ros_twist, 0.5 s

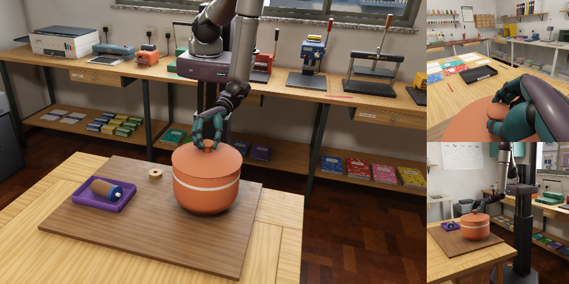R 506 141 229, 68 22 -70, 54 -80 27, 24, tips 15 29 124, 22 71 126, 4 66 126, -13 62 121, -28 63 109. Base. Camera 1334 357 717, -85 -21 -49, -26 97 4

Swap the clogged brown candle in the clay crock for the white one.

twist: {linear: {x: 0.001, y: 0.001, z: 0.001}, angular: {x: 0.00, y: 0.00, z: 0.00}}
gripper: {position: 0.072}
thumb: {thumb_x: 0.001, thumb_y: -0.052, thumb_z: 0.001}
index: {index_x: 0.001, index_y: 0.041, index_z: -0.003}
middle: {middle_x: 0.000, middle_y: 0.051, middle_z: -0.001}
ring: {ring_x: 0.000, ring_y: 0.046, ring_z: 0.002}
little: {little_x: 0.000, little_y: 0.049, little_z: 0.001}
cmd_vel: {linear: {x: 0.000, y: 0.000}, angular: {z: 0.000}}
